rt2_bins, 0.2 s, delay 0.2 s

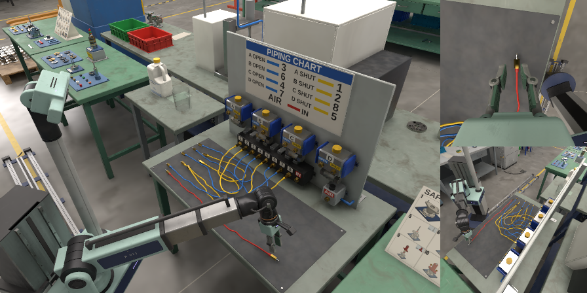R 682 305 75, 24 -10 -97, -40 -92 0, 28. Base. Camera 750 -449 1125, -27 75 -61, 95 31 -4

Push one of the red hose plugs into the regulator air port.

0 128 128 128 128 128 128 181 128 128 128
